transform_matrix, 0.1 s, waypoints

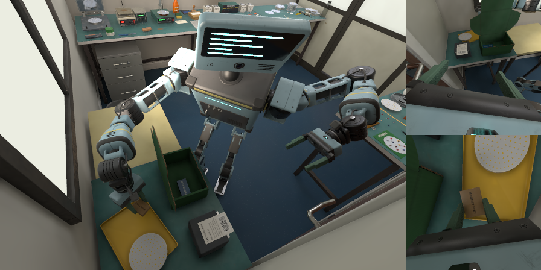R 669 -131 71, 6 32 -95, 99 -16 1, 42. L 333 347 286, 60 -64 -48, -80 -54 -28, 110. Base. Camera 852 148 828, -62 -20 -75, -40 91 9
right matrix: 0.147 0.987 0.061 0.669 0.934 -0.159 0.321 -0.131 0.327 0.010 -0.945 0.071; gripper: 0.042
left matrix: 0.084 -0.798 0.597 0.333 -0.551 -0.536 -0.640 0.347 0.830 -0.275 -0.485 0.286; gripper: 0.110
base: 0.000 0.000 0.000

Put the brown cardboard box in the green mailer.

right matrix: 0.155 0.986 0.062 0.651 0.930 -0.167 0.326 -0.150 0.332 0.007 -0.943 0.097; gripper: 0.040
left matrix: 0.085 -0.795 0.600 0.333 -0.554 -0.538 -0.635 0.347 0.828 -0.279 -0.486 0.286
